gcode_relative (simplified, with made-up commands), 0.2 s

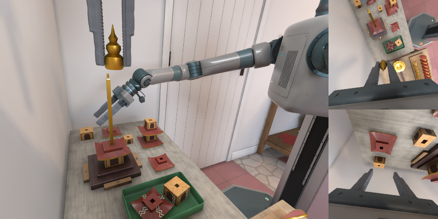R 823 165 94, 56 52 -65, -68 73 0, 76. L 543 487 377, 0 1 -100, -88 -47 0, 26. Base. Camera 403 718 396, 22 -91 -35, -96 -26 6

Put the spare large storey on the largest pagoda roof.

T1 G91 G1 X14.1 Y-3.4 Z-2.2 A0.0 B0.1 C-0.3 S76.0
T2 G91 G1 X0.0 Y0.0 Z0.0 A0.0 B0.0 C0.0 S0.4
